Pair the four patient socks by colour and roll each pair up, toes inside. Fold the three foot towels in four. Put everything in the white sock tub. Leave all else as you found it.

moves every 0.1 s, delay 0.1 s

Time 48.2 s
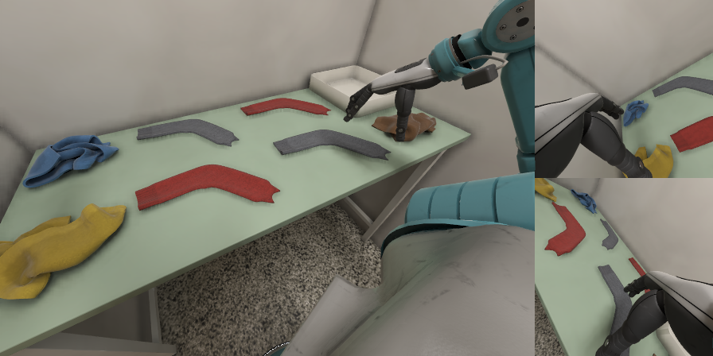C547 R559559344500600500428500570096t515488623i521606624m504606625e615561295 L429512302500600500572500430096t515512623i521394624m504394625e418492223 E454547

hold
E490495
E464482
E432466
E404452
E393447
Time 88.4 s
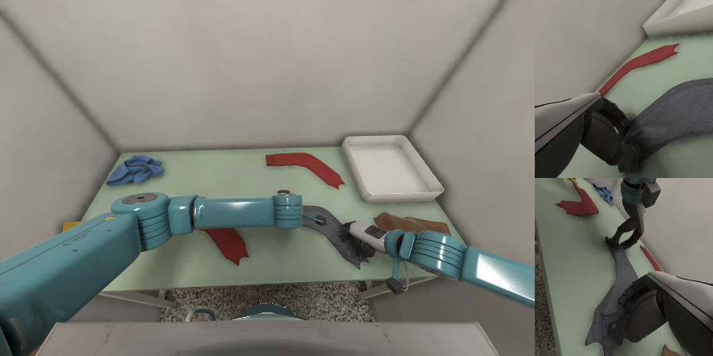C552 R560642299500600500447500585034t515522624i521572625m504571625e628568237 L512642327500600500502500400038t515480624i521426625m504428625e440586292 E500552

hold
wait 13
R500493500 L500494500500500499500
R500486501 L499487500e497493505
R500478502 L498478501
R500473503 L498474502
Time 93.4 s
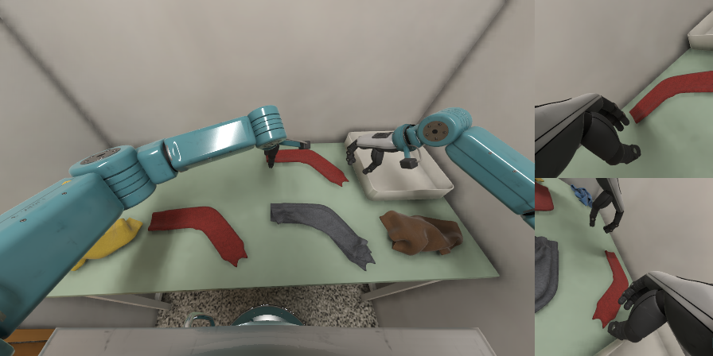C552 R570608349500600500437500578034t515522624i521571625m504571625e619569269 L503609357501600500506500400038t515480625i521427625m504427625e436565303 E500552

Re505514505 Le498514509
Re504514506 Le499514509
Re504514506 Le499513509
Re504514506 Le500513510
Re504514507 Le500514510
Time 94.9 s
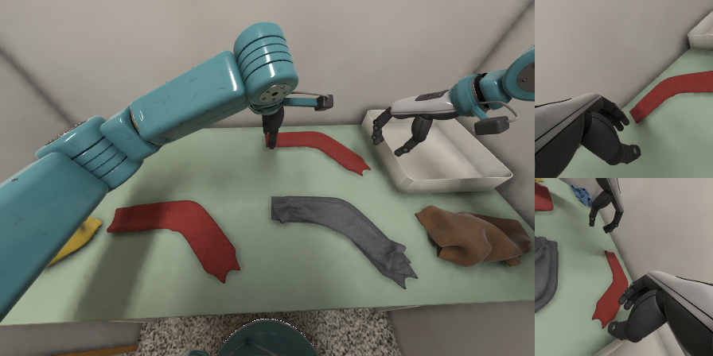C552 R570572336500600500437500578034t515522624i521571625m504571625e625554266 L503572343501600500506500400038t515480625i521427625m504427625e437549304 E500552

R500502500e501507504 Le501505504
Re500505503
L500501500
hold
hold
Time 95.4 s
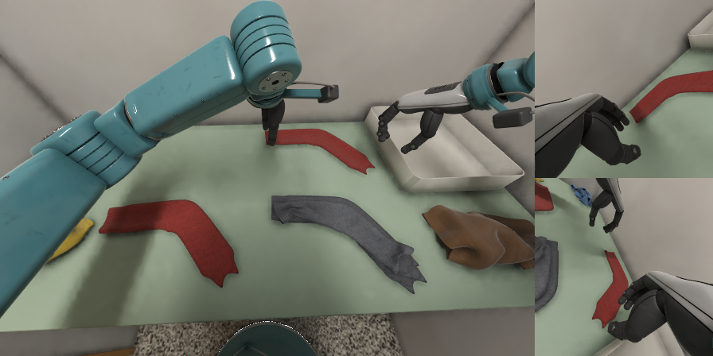C552 R568571328500600500438501579034t515522624i521571625m504571625e622556260 L501571336501600500505500400038t515480625i521427625m504427625e435551300 E500552

hold
R499502502t500505500i500497500m500497500 L501502506t500496500i500502500m500504500
R497502504t500506500i500495500m500495500 L502502512t500494500i500504500m500505500e500494502
R496504507m500495500 L503504519t500494500m500505500e500488503
R495507508i500499500m500499500 L504506524t500496500i500504500m500503500e501485502
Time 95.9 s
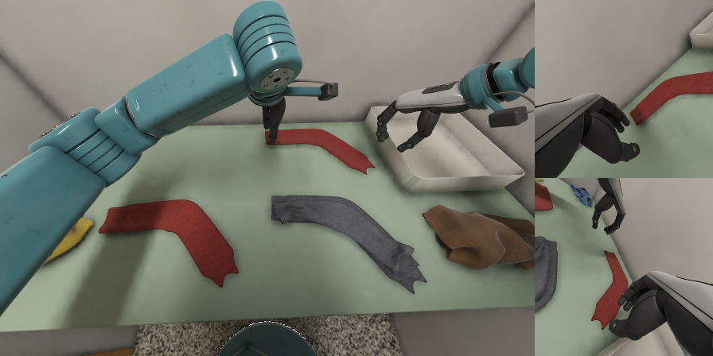C552 R567571329500600500438501579026t515526625i521568625m504568625e621556261 L501571339500600500505500400031t515476625i521429625m504431625e435549301 E500552

R494509509t501508498i500495499m500498499 L504508528t500499500i500499500m500501500e503487501
R494510509t500502500i500499500m500499500 L504510528500501500500t500495499i500503500m500502500e507493501
R494513510t500508498i500495499m500497499 L504512528t500499500i500501500m500501500
R494514509t499497501i501501501m500500501 L504514526t500496499i500502500m500502499
R495515508501500500500 L503515522t500501500i500501500m500499500
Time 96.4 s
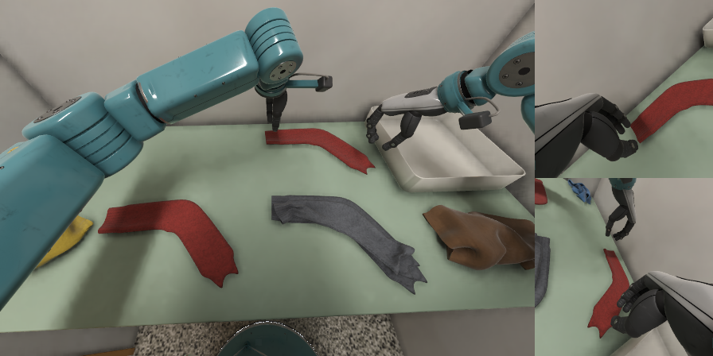C552 R564576334500600499438501579016t515533623i521563625m504565625e619559264 L504576354500600499504499400024t516472624i521432625m504434625e438544301 E500552

R496516507 L502516520m500499500
R496518506 L503518518
R497518506 L503519517
R497519505 L502519514
R498519505 L501519512
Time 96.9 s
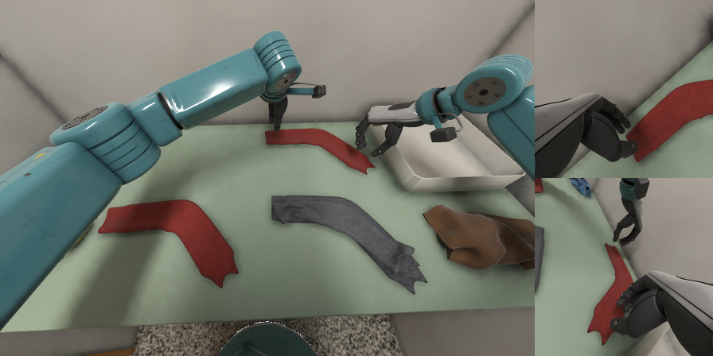C552 R562585337500600500438500579022t515529625i522565626m504566626e616563265 L505585364500600499504499400024t515472624i521433625m504433625e444547301 E500552

R498519504 L501519509
R499519503 L501519506
R499516502 L501517504
R499511501 L500512503
R500505500 L500506501
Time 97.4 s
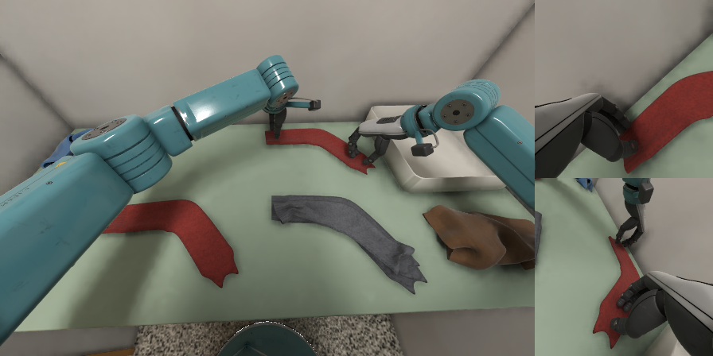C552 R561594339500600500438500579022t515529625i522565626m504566626e615567264 L506594367500600500504500400024t515472624i521433625m504433625e447551300 E500552

R500502500
hold
hold
L500501500
R500501500
R500502500 L500502500
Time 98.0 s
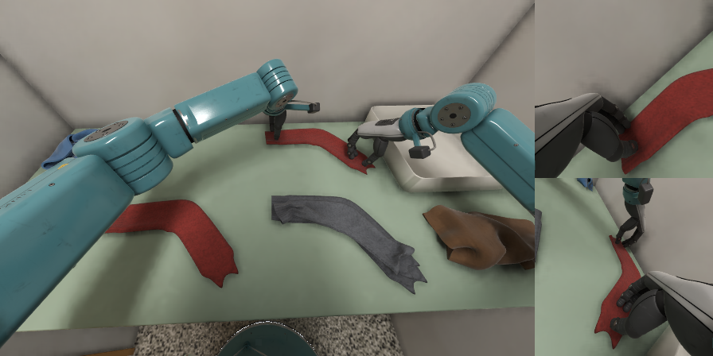C552 R561595339500600500438500579022t515529625i522565626m504566626e615567264 L506595367500600500504500400024t515472624i521433625m504433625e447552299 E500552

L500502500
L500503500
R501501500 L500503500
R501502500m500499500
L500503500
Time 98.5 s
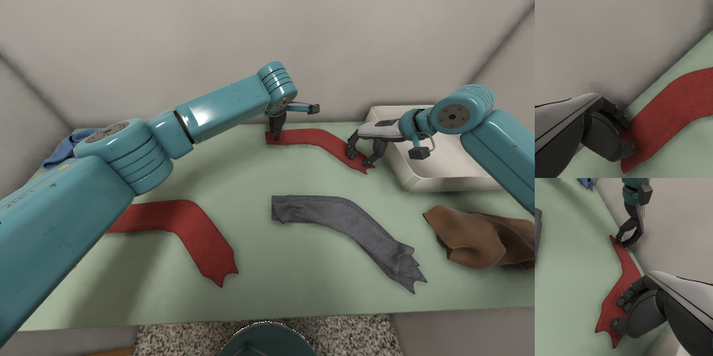C552 R561595339500600500438500579021t515529625i522565626m504566626e615567264 L506596368500600500504500400024t515472624i521433625m504433625e447553299 E500552

R500502500i499500499m500499499 Lt499501500
Lm500500501
Rt501499500 Lt500501501i500501501
R500502500 Lt500498500i500501500m500501500
Lt501492498i500505499m500503499
R500502501t501498500i500500501m500501501 L500503500t501490498i500506499m500504499
L500502500t500495499i500503499m500502499
R500502500i501500501 Lt499500500
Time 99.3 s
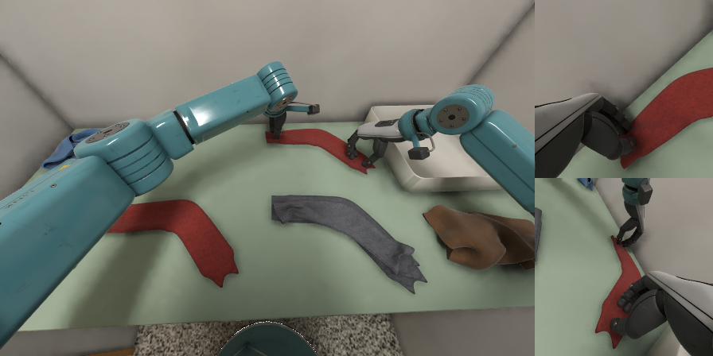C552 R561596339500600501438500579021t515528624i521565625m504565625e615568264 L506596368500600500504500400012t516465623i521439625m504437624e447553299 E500552

Lm500500501
Lt500503501i500498501
Ri500501500 Lt500503501m500499501
Rt500502500i500496500m500497500 Lt500501500m500499500
Rt500505500i500494500m500495500 L500502500t500494498i500504499m500502499
R500503500i500494500m500495500 Lt501487496i499508497m500504498
Rt499504500i500493500m500495500 Lt501485495i499510497m500505498
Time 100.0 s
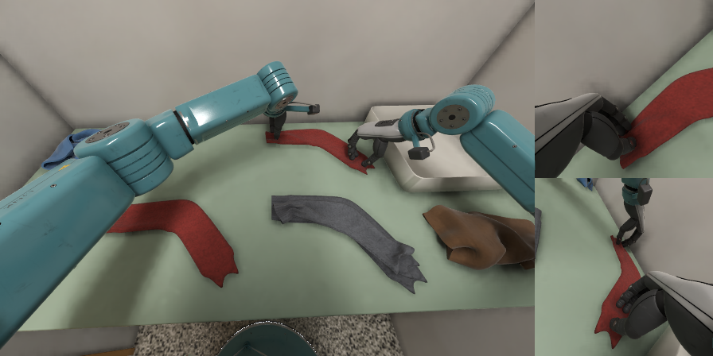C552 R561595339500600501438499579018t516529624i521562626m504563625e615568264 L506596368500600500504500400013t515466623i521438625m504437624e447553299 E500552

Rt499504500i500494500m500495500 L500502500
Rt500504500i500493499m500495500 Lm500502500
R501502499t500504500i500493499m500495500 L500502501t501492497i500506498m500502500
Rt500505500i500494499m500495500 Lm500502500
R500503500t500505500i500495499m500495500 L500503500t501491497i500507498m500502500
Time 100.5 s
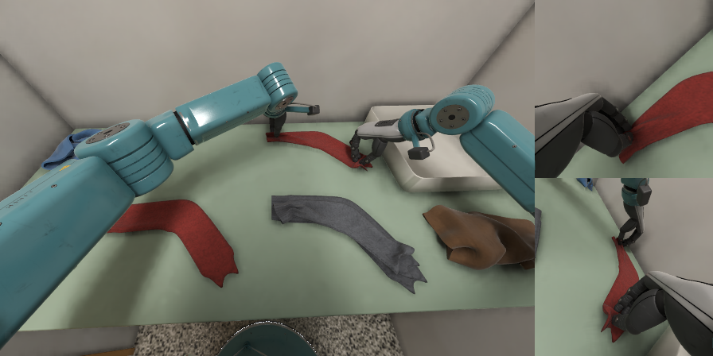C552 R561595339500600501438500579003t515535624i521552625m504555625e615568264 L506597368500600500504500400000t516458621i521444623m504443623e447553299 E500552

Rt500505500m500495500 Lm500502500
Rt500502500m500494500
Rt501508498i499495498m500498499 Lt501490497i499508498m500502500
R501503500t502516495i498490496m500496497
Rt502523491i498485494m501494496 L500503500t501489496i500509497m500502499
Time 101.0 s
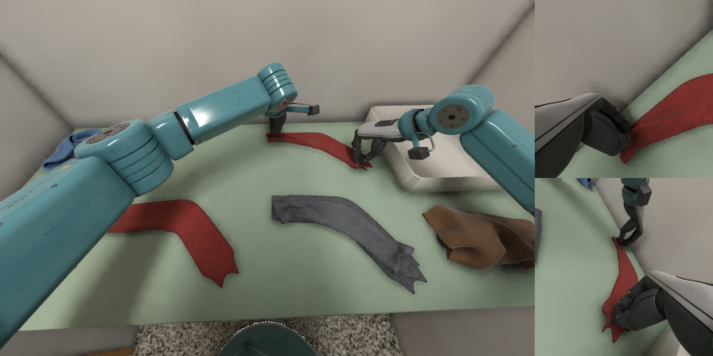C552 R561595339500600501438500579000t515537625i522550626m504550626e615568264 L506597368500600500504500400000t516458622i521444624m504445623e447553300 E500552

Rt503524490i498484493 Lt501488496i500510497m500503499
Rt503523491 L500503501
hold
L500503500t501487495i499510496m500503499
L500502500
hold
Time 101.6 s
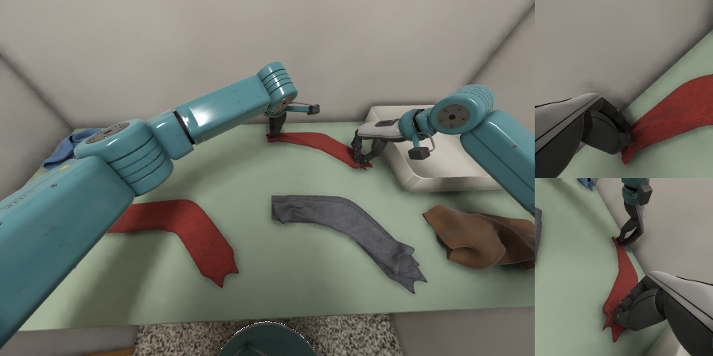C552 R561595339500600501438500579000t514538625i519550625m505549625e615568264 L506596368500600500504500400000t516458622i521444625m504446623e447553300 E500552

Li499511496
R500502500
L500503500
Lt502486494
Lm500503499
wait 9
L500502500
R500497500 L500497500
R499491500 L499491500
R498483500500499501500 L499481499
R496477498 L498475497500500501500
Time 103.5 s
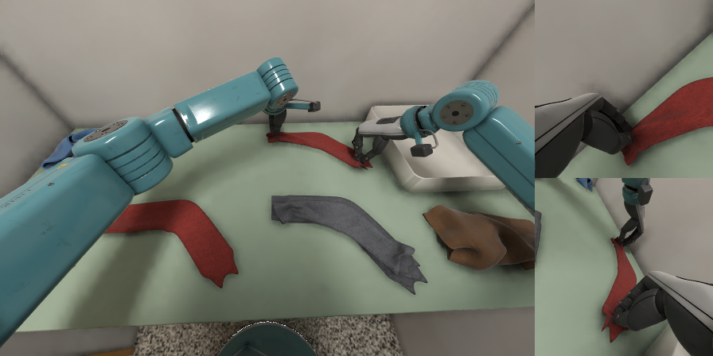C552 R561593339500600500438500579000t514538625i519550625m505549625e615567264 L506594367500600500504500400000t516458622i521444625m504447623e447552299 E500552

R494477497 L497475496
R492480497499500500500 L495479496
R489483495 L492482494
R486484493 L488484492
R483485491 L483485490500499500500
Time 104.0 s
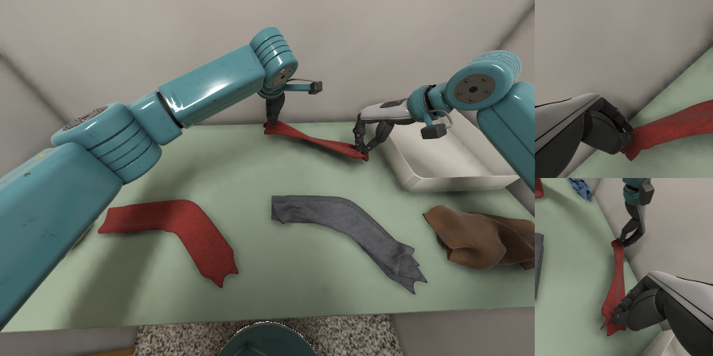C552 R557582337500600500437500578000t514538625i519550625m505549625e614564268 L503582365499600500504500400000t516458622i521444625m504447623e444547301 E500552

R479486489500499500500 L479487488
R475488487 L475489487e471497499
R473490486 L472490485e468497498
R469491484 L467491483
R467492483 L465493482499499500500
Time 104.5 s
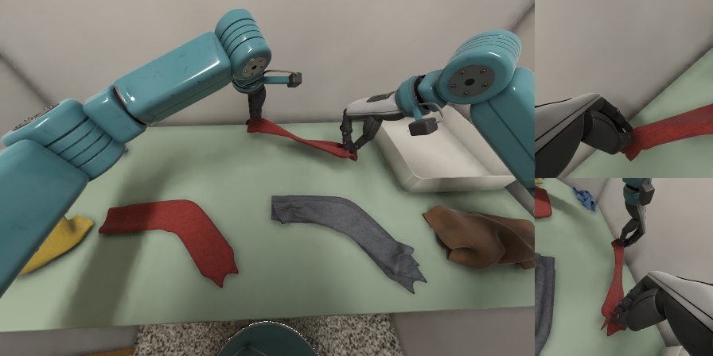C552 R545576331500600500437500578000t514538625i519550625m505549625e610563273 L490576358500600500505501400000t515458622i521444625m504447623e430546301 E500552

R466494482500499500500 L464495482
R468496483 L466496482
R474499486 L473498486
R482499490 L481499491
R491500495 L490500495
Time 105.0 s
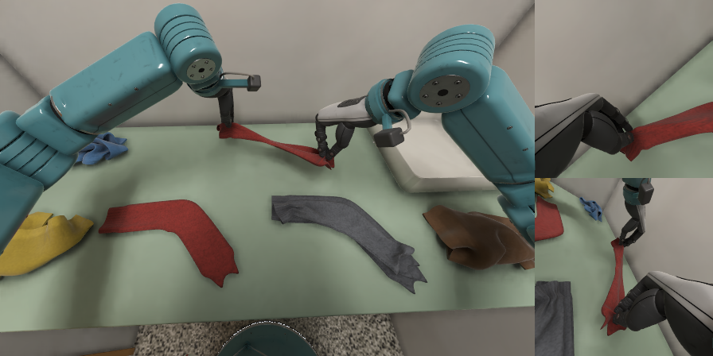C552 R529573323500600500436500577000t514538625i519550625m505549625e603563280 L474574350500600500506500400000t515458622i521444625m504447623e412548297 E500552

hold
hold
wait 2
L500501500
R500501500 Le499496499
hold
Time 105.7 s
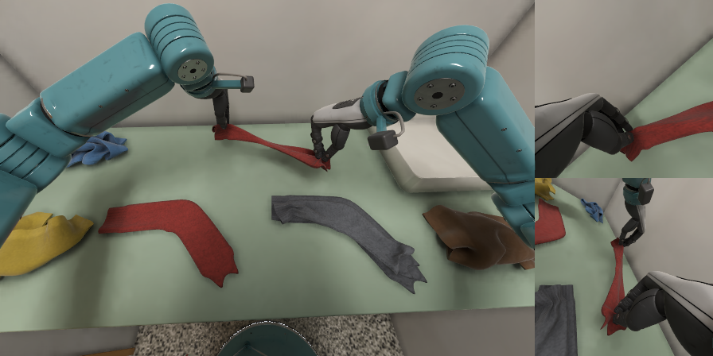C552 R527573322500600500436500577000t514538625i519550625m505549625e601563281 L472574349500600500506500400000t515458622i521444625m504447623e410549296 E500552

Re502495495 Le500495497
Re502493493 Le500495495
Re501492491 Le501492494
R500502500e501492490 L500502500e501492493
Re501491489 L500502501e501491493
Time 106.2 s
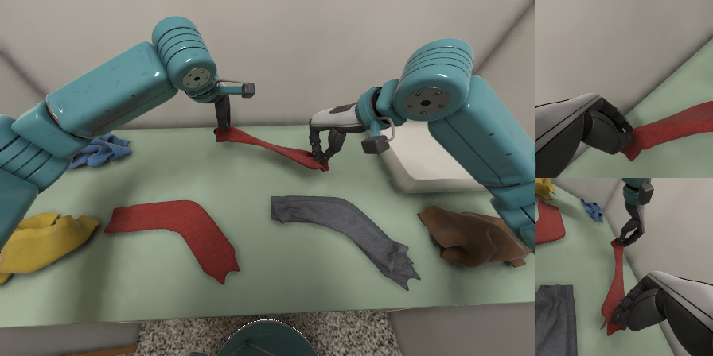C552 R529575326500600500435500576000t514538625i519550625m505549625e604563284 L473575352499600500507500400000t515458622i521444625m504447623e412547296 E500552

Re501490488 Le501490492
Re501489488 Le501489491
Re501487487 Le501488491
Re500487487 L500501500e502487491
Re500486487 Le502487491
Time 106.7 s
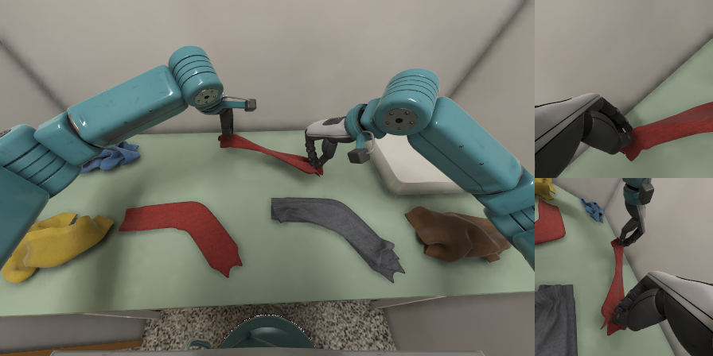C552 R530587330500600500436500577000t514538625i519550625m505549625e605568281 L475587356499600500507500400000t515458622i521444625m504447623e413553296 E500552

Re499486488 Le503487491
Re499486488 Le503487491
R500501499e499486488 Le503487491
Re499486489 Le503486492
Re498486490 Le504487492
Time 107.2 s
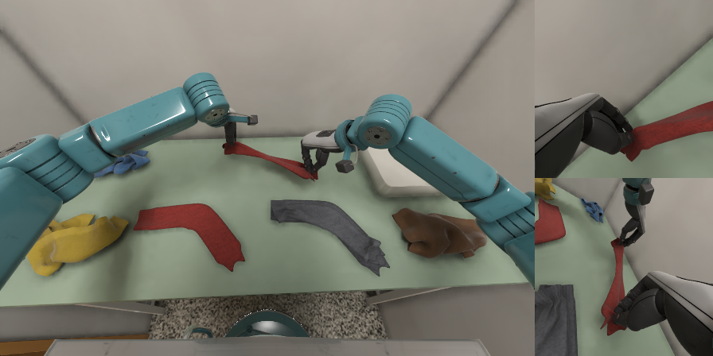C552 R531597333500600500436500577000t514538625i519550625m505549625e605571277 L475597360499600499506499400000t515458622i521444625m504447623e415556296 E500552

Re498486490 L500500500e504487492
Re498485490 Le505486492
Re497484491 Le505486492
Re497484491 Le505486493
Re497486492 Le505487494
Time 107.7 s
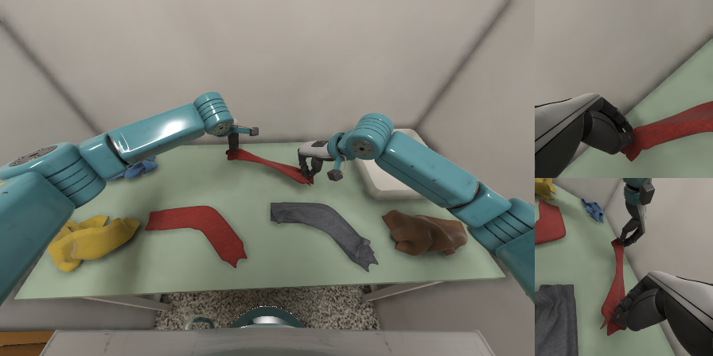C552 R529610341500600500436500577000t514538625i519550625m505549625e601576280 L473610368499600499506499400000t515458622i521444625m504447623e415562299 E500552

R501500500e497489493 L500500500e504489495
R500499500e498491495 L500499500e504491496
Re498492496 Le503493496
R500499500
Re499495498 L500499500e502495498
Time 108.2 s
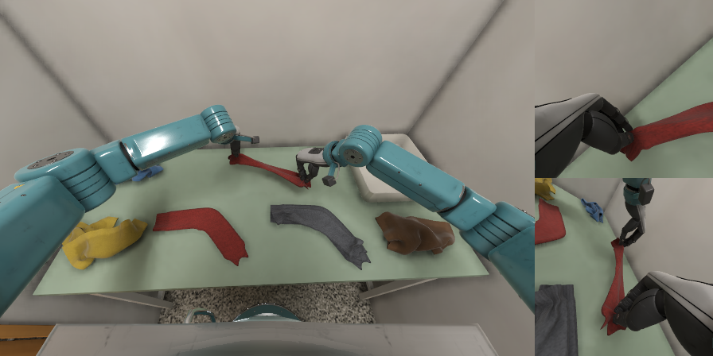C552 R528613345499600500435500576000t514538625i519550625m505549625e600573281 L472613371499600499507499400000t515458622i521444625m504447623e417559299 E500552

hold
hold
hold
hold
hold
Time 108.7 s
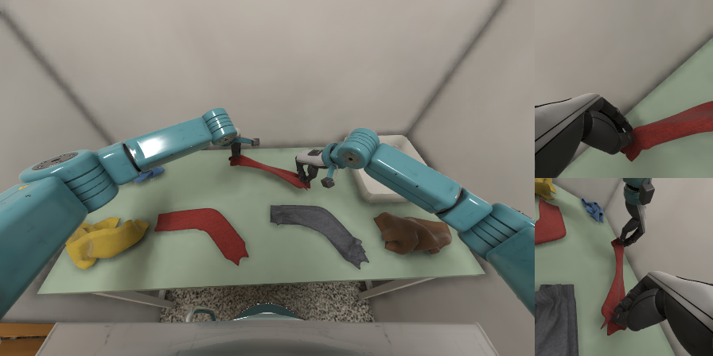C552 R527622345499600500435500576000t514538625i519550625m505549625e599580281 L471622372500600499507500400000t515458622i521444625m504447623e417567300 E500552

hold
hold
hold
R499499500 L499499499
R496499497 L496499497
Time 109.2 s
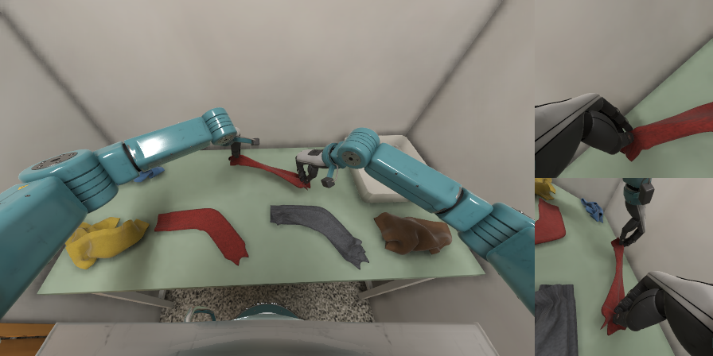C552 R527621345499600500435500576000t514538625i519550625m505549625e599580281 L471621372500600500507500400000t515458622i521444625m504447623e417566300 E500552

R491500494 L491500494
R484501490500499500500 L484500489500499500500
R478500487 L478500486
R474500484 L474500483500499500500
R472500482500499500500 L472501481500499500500
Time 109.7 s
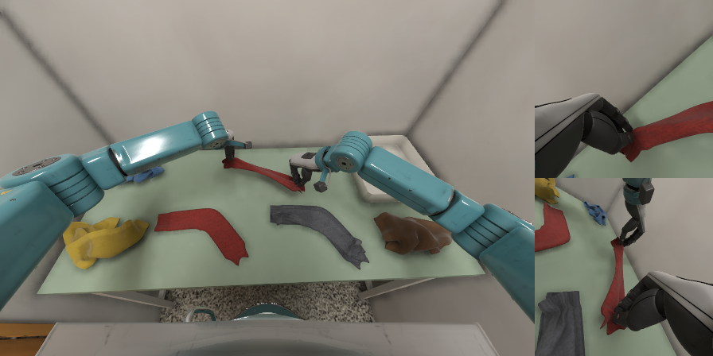C552 R521621341499600500435500576000t514538625i519550625m505549625e596582281 L465621367499600500508500400000t515458622i521444625m504447623e410567297 E500552

R471500482 L471501480
R471500482500499500500 L471500480500499500500
R472500482500499500500 L471500480e472494482
R472500482500499499500 L471500481500499500500
R471501482 L471500481499499500500
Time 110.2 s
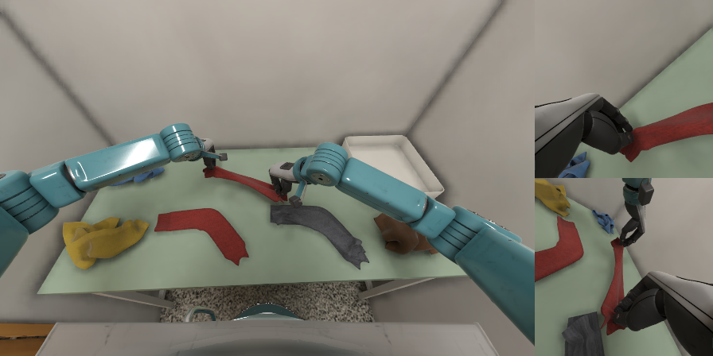C552 R506622332499600500434500575000t514538625i519550625m505549625e587587283 L450622357500600500509500400000t515458622i521444625m504447623e394567287 E500552

R471501482500499500500 L471501481499499500500
R472500482 L471501481500499500500
R472500482500499500500 L472500481500499500500
R473500483500499500500 L473500481
R476500485500499500500 L476500484500499499500
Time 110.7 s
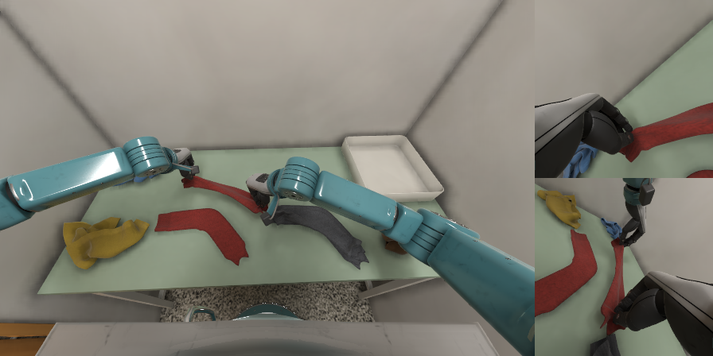C552 R491622323500600500433500574000t514538625i519550625m505549625e576591284 L435622347500600500511500401000t515458622i521444625m504447623e381564276 E500552

R482500488 L482501488
R488501492 L487500492500499500500
R494500496 L494500495
R498500499
L500500500
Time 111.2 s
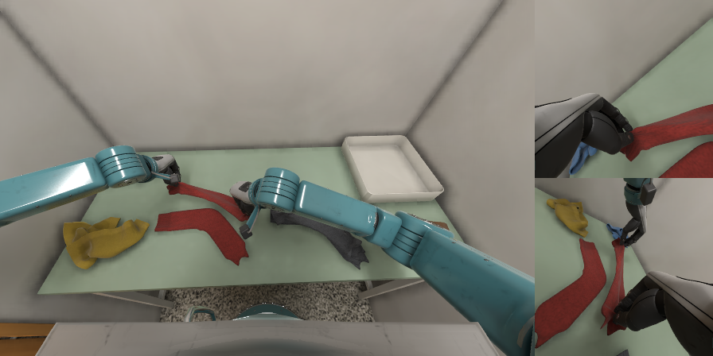C552 R483622317500600500432500573000t514538625i519550625m505549625e569593284 L426622341500600501512500401000t515458622i521444625m504447623e375561268 E500552

hold
hold
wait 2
R500502499 L499502499
R499504498 L498505497
R497508496500499500500 L496508495
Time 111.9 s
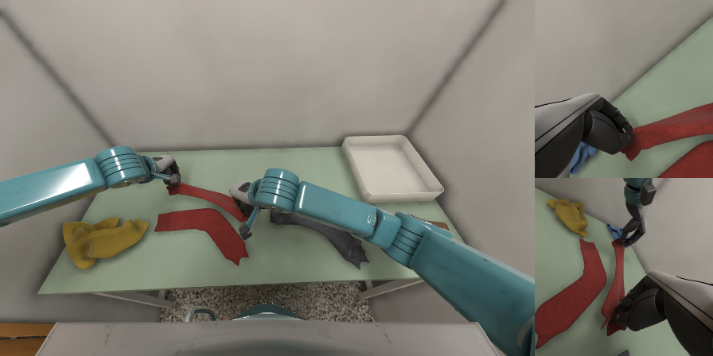C552 R482623317500600500432500573000t514538625i519550625m505549625e568593284 L426623341500600500513500401000t515458622i521444625m504447623e375561268 E500552

R496510494 L496509493
R496511492 L495511491
R496512491e499504496 L494513490
R495512491 L494513490499500500500
R495513491 L495512490
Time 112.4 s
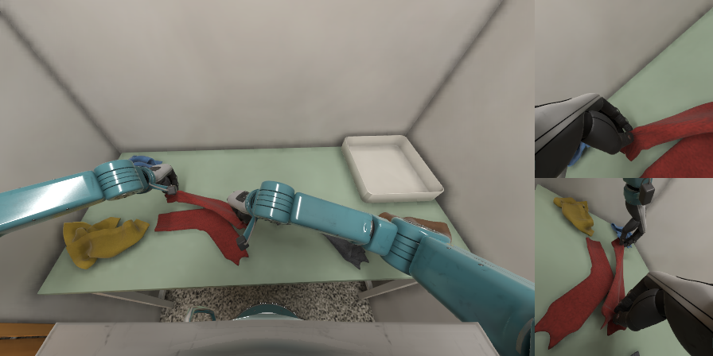C552 R480628313500600500431500573000t514538625i519550625m505549625e568595282 L423628337500600500512500401000t515458622i521444625m504447623e373562265 E500552

R495512489 L495511489
R495512488 L495512488
R495511488 L495512488e496497493
R495512488 L495511488
R495510487 L495510488
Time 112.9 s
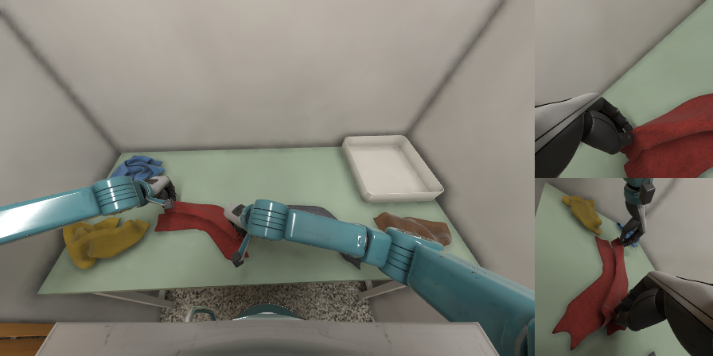C552 R478635308500600500431500573000t514538625i519550625m505549625e566598279 L421635331500600499512499401000t515458622i521444625m504447623e372562261 E500552

R495510487 L495510487
R495509486 L494509487
R495509487 L494509486
R495508487 L495509487
R495508489 L496508489
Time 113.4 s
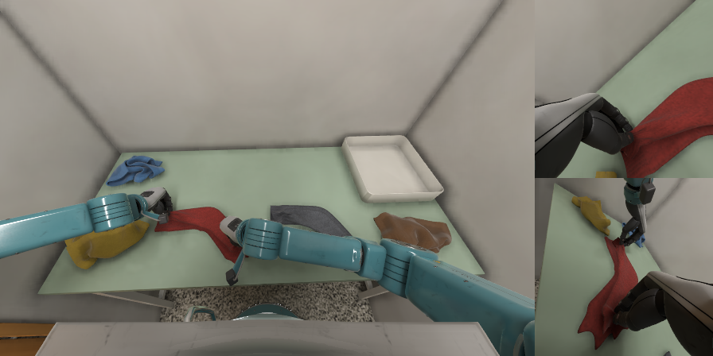C552 R475640301500600500431500573000t514538625i519550625m505549625e564601274 L418640324500600499512499401000t515458622i521444625m504447623e370561256 E500552

R496506492 L497506492
R498504495 L497504494
R499502497
hold
hold
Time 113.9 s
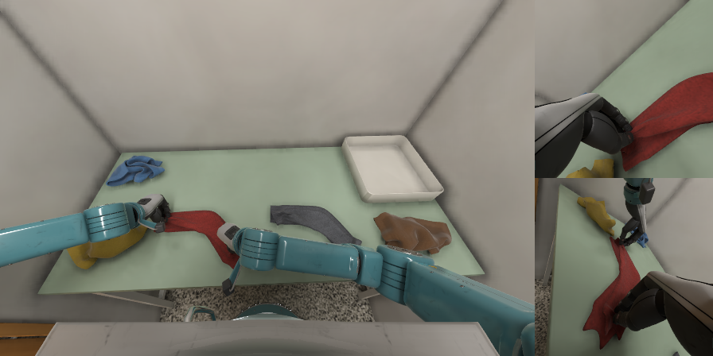C552 R474642297500600500431500573000t514538625i519550625m505549625e563603272 L416642320500600499512499401000t515458622i521444625m504447623e369561254 E500552

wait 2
Rt503520492i500487494m499496497 L500500500t501489496i500509497m501501500
Rt502506496i502501499m499506499 Lt501501499i500500499m500494501
Rt502490499i503516500m499514500 Lt500514501i500489500m500486501
Rt502484500i503520500m500519501 Lt499519502i500486501m500484502
Rt501483501i501519500m500516501 Lt499517502i500487501m500489501
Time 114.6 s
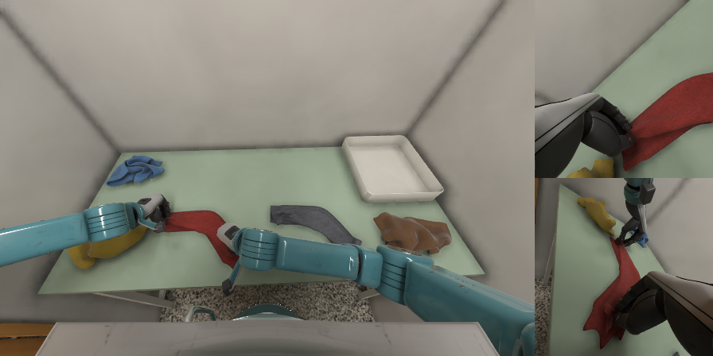C552 R474642297500600500431500573009t515535623i521558625m504559625e563603272 L416642320500600499513499401012t516465623i521438625m504437624e369561254 E500552

Rt500491500i500509500 Lt500508501i500494500
Rt500497500
hold
hold
hold
Ri500499500
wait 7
R500497500 L500495500
R500493500 L500490500
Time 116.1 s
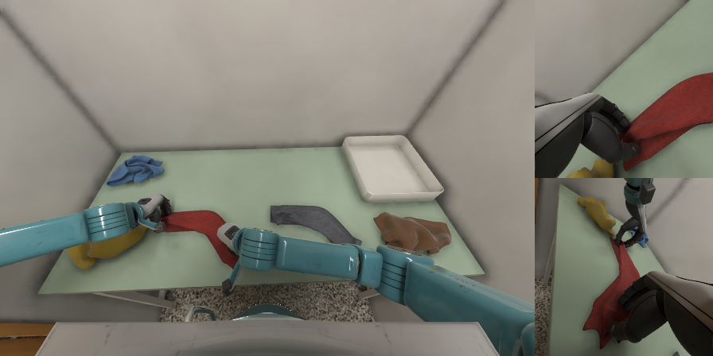C552 R474642297500600500431500573034t515522624i521571625m504571625e563603272 L416642320500600499512499401032t515477624i521429625m504430625e369561254 E500552

R500488499 L499484501501501500500
R500484499501500500500 L498479501
R501482499e498496507 L497476502
R501481498e499496508 L496475503500502500500
R503482497 L493475507500506500500
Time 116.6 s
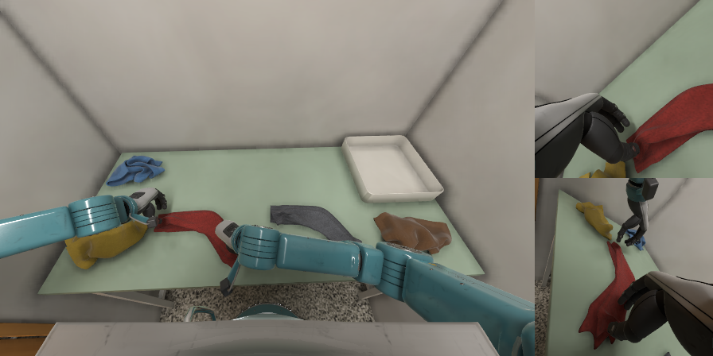C552 R474635297500600501432499573034t515522624i521571625m504571625e563602274 L416633321500600500512500401032t515477624i521429625m504430625e367557252 E500552

R504482496 L490476510500510500500
R506484496 L488478512500512500500
R506487495 L487481513500512500500
R505492497 L490486511500510500500
L492491508500508500500
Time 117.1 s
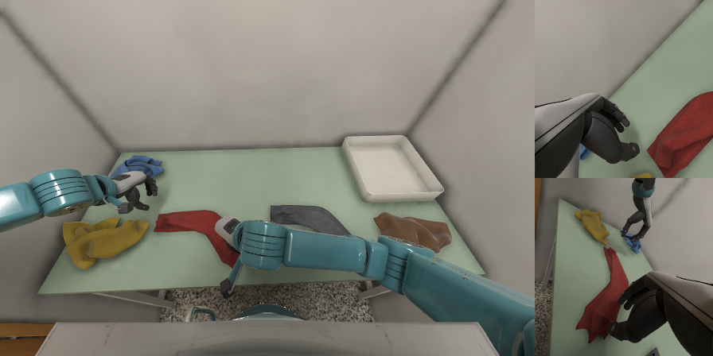C552 R476627295500600501431499573034t515522624i521571625m504571625e563601276 L411621326500600500495500400032t515477624i521429625m504430625e365549248 E500552

L496496504
R500500500
hold
L500500500
hold
R503500501500501500500 L502500501500501500500
R508499503 L506500502
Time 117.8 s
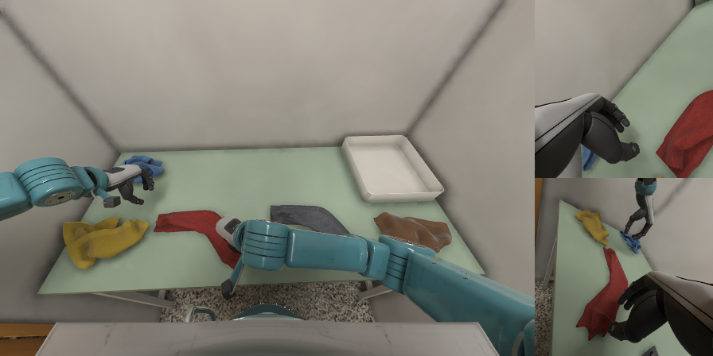C552 R477626295500600501431500573034t515522624i521571625m504571625e563600276 L409618328500600500488500401032t515477624i521429625m504430625e364548248 E500552

R516498507500501500500 L511499504500502500500
R524497511500502500500 L517498506500504500500
R531496513499503500500 L522498507500505500500
R535496515499503500500 L525498508500505500500
R537496516500503500500e535489499 L527497509500505500500
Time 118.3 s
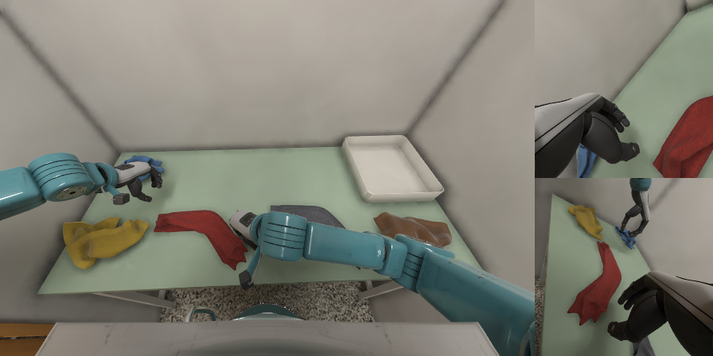C552 R486624299500600500434500575034t515522624i521571625m504571625e572599276 L415618330500600500482500402032t515477624i521429625m504430625e366551252 E500552

R537496517500503500500e535487499 L527497509500505500500
R537496517500503500500 L526497509500505500500e510507521
R537495516500503500500 L526498508500505500500e510505521
R537495516500504500500 L527497508500505500500
R537496517500504500500 L527497509500505500500
